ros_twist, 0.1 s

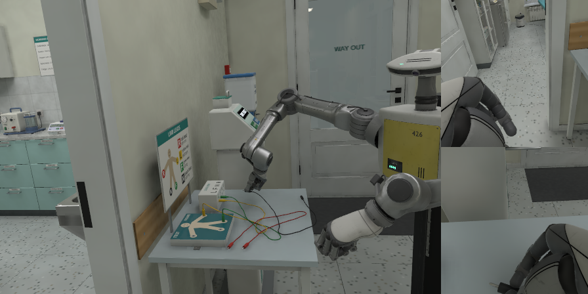R 456 -597 55, 48 -25 -84, -76 -59 -27, 0, tips 18 41 122, 19 61 124, 7 48 68, -11 46 61. L 601 206 185, -9 -42 -90, -97 22 0, 10, tips 17 -32 123, 18 -70 124, 7 -47 80, -11 -43 71. Base. Camera 1110 829 652, -34 -91 -23, -93 37 -8

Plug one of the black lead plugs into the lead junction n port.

right_twist: {linear: {x: 0.127, y: -0.089, z: -0.011}, angular: {x: 0.15, y: -0.11, z: 0.85}}
right_gripper: {position: 0.000}
right_thumb: {thumb_x: 0.000, thumb_y: 0.000, thumb_z: 0.000}
right_index: {index_x: 0.000, index_y: 0.000, index_z: 0.000}
right_middle: {middle_x: 0.000, middle_y: 0.000, middle_z: 0.000}
right_ring: {ring_x: 0.000, ring_y: 0.000, ring_z: 0.000}
left_twist: {linear: {x: 0.000, y: 0.000, z: 0.000}, angular: {x: 0.00, y: 0.00, z: 0.00}}
left_gripper: {position: 0.010}
left_thumb: {thumb_x: 0.000, thumb_y: 0.000, thumb_z: 0.000}
left_index: {index_x: 0.000, index_y: 0.000, index_z: 0.000}
left_middle: {middle_x: 0.000, middle_y: 0.000, middle_z: 0.000}
left_ring: {ring_x: 0.000, ring_y: 0.000, ring_z: 0.000}
cmd_vel: {linear: {x: 0.000, y: 0.000}, angular: {z: 0.00}}
